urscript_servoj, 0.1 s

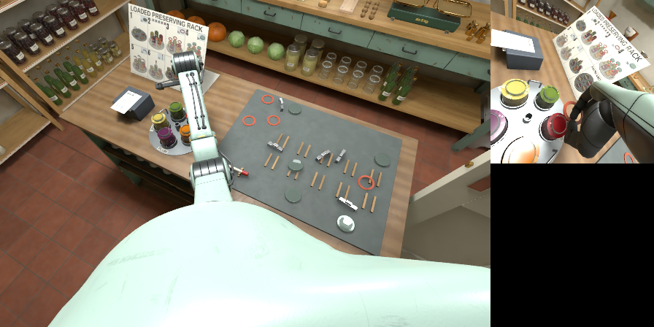R joints 2 40 74 -1 -84 0, 788 -7 116, -14 -1 -99, 99 -4 -14, 0, tips 22 45 129, 25 66 131, 8 53 78, -14 51 70. Torso joints 653. Head -17 60. Camera 94 -19 796, 48 -14 -87, -29 -96 0
servoj([0.0316, 0.6949, 1.2862, -0.0144, -1.4747, -0.0012])
rq_move(255)
set_thumb([0.022, 0.045, 0.129])
set_index([0.025, 0.066, 0.131])
set_middle([0.008, 0.053, 0.078])
set_ring([-0.014, 0.051, 0.070])
set_torso([0.653])
set_head([-0.2892, 1.0502])

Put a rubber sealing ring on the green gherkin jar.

servoj([-0.0230, 0.7543, 1.1719, 0.0005, -1.4172, -0.0118])
set_thumb([0.023, 0.049, 0.127])
set_index([0.026, 0.062, 0.129])
set_ring([-0.013, 0.051, 0.070])
